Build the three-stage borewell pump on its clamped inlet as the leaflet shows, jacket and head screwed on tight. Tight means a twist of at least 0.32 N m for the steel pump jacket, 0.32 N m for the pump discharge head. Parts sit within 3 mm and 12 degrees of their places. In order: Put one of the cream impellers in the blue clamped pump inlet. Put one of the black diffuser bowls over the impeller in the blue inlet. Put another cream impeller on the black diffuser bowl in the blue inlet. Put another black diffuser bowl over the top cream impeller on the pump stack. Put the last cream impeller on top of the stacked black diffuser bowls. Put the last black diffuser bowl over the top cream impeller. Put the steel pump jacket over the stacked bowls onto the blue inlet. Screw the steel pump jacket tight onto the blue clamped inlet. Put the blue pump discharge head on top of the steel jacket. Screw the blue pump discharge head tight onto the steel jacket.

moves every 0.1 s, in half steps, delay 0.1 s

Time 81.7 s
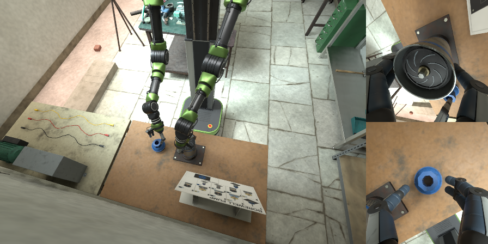C561 R429759357474592470424500565071t500456645i512544646m488544647e444687468 L482745339519596521437528428095t500557645i512446646m488445646e523662413

L498498507502594499500
L499498508503620498500
L500498510503634498500
L501498512502640499500
L503498510502640499500
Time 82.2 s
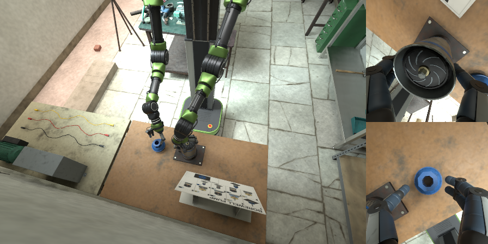C561 R429759357474592470424500565071t500456645i512544646m488544647e444687468 L482745339528596505406529481095t500557645i512446646m488445646e523662413

L504498509500642497500
L505498511500642497500
L507498510500642497500
L509498509500640497500
L510498507499640496500
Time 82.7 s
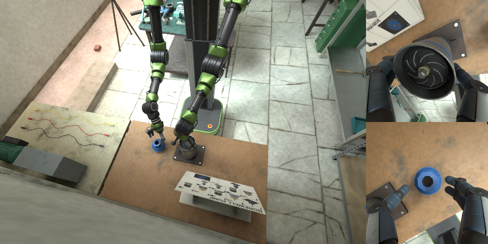C561 R429759357475592470424500565071t500456645i512544646m488544647e444687469 L482745340518596478437528572095t500557645i512446646m488445646e523662413

L509498506498640497500
L511498505498640497500
L511498502499640498500
L510498500497640500500
L510498500497640500500
